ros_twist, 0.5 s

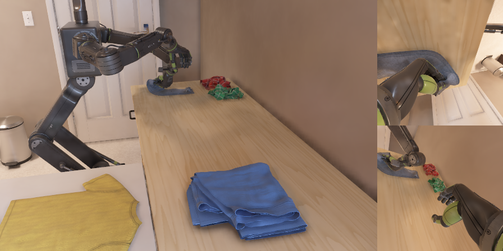R 476 -233 1030, 12 13 -98, 69 71 18, 43, tips 15 18 124, 21 76 125, 4 76 125, -12 76 122, -28 78 109. L 394 165 849, -55 81 -20, -11 17 98, 0, tips 15 -39 124, 21 -51 126, 2 -49 125, -13 -47 121, -27 -49 109. Base. Camera 227 -1776 1423, 17 90 -41, 98 -19 -2

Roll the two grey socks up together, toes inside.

right_twist: {linear: {x: 0.000, y: 0.001, z: 0.000}, angular: {x: 0.00, y: 0.00, z: 0.00}}
right_gripper: {position: 0.043}
right_thumb: {thumb_x: 0.000, thumb_y: 0.000, thumb_z: 0.000}
right_index: {index_x: 0.000, index_y: 0.000, index_z: 0.000}
right_middle: {middle_x: 0.000, middle_y: 0.000, middle_z: 0.000}
right_ring: {ring_x: 0.000, ring_y: 0.000, ring_z: 0.000}
right_little: {little_x: 0.000, little_y: 0.000, little_z: 0.000}
left_twist: {linear: {x: 0.001, y: -0.002, z: -0.010}, angular: {x: -0.13, y: -0.10, z: 0.01}}
left_gripper: {position: 0.000}
left_thumb: {thumb_x: 0.000, thumb_y: 0.000, thumb_z: 0.000}
left_index: {index_x: 0.000, index_y: 0.000, index_z: 0.000}
left_middle: {middle_x: 0.000, middle_y: 0.000, middle_z: 0.000}
left_ring: {ring_x: 0.000, ring_y: 0.000, ring_z: 0.000}
left_little: {little_x: 0.000, little_y: 0.000, little_z: 0.000}
cmd_vel: {linear: {x: 0.000, y: 0.000}, angular: {z: 0.000}}
